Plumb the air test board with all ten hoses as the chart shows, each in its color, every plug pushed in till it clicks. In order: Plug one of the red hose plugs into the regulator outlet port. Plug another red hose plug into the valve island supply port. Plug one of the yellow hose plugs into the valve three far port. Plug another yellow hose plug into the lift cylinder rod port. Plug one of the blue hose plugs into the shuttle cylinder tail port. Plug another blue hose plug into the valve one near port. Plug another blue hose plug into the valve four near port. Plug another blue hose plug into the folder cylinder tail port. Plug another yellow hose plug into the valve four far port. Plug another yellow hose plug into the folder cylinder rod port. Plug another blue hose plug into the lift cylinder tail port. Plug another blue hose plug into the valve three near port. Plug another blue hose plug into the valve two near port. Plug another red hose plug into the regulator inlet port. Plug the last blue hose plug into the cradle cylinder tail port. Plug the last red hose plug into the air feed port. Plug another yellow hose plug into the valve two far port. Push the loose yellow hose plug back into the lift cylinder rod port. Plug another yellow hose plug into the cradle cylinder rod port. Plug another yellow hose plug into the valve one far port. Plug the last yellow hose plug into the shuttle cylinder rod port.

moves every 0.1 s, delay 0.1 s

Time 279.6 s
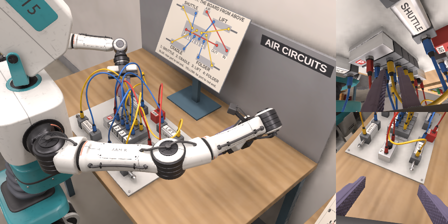C539 R539709453448577537558500582110e506663398 L459728537512567427599500516024e377675579

L508491547515502500500
L509500550518502501500
L507504550519502501500
L505505548519502500500
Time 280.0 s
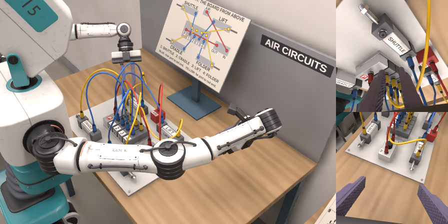C539 R539709453448577537558500582110e506663398 L462724558509582444599497512028e382667578

L502506546520502500500e508485497
L500507544520502501500
L498506542519502501500
L496506540519502500500
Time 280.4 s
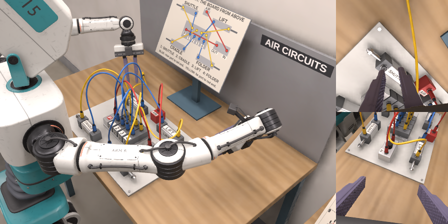C539 R539709453448577537558500582110e506664399 L463727578507595469600495508028e386662577

L495506538520502500500
L494506536519502500500
L494507534519502500500e491491502
L494506532519502500500
